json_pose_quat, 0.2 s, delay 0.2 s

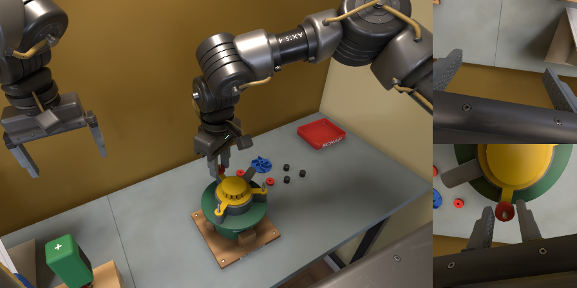R 504 50 960, 0 0 -100, -45 89 0, 31. L 533 343 1087, 0 0 -100, 0 100 0, 110. Camera 70 231 1432, 71 -29 -65, -41 -91 -4
{"right": {"position": [0.504, 0.050, 0.960], "rotation": [0.001, -0.234, 0.972, -0.001], "gripper": 0.031}, "left": {"position": [0.533, 0.343, 1.087], "rotation": [0.001, 0.000, -1.000, 0.000], "gripper": 0.110}}

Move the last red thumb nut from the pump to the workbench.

{"right": {"position": [0.504, 0.050, 0.961], "rotation": [0.001, -0.659, 0.752, 0.000], "gripper": 0.000}, "left": {"position": [0.532, 0.343, 1.087]}}
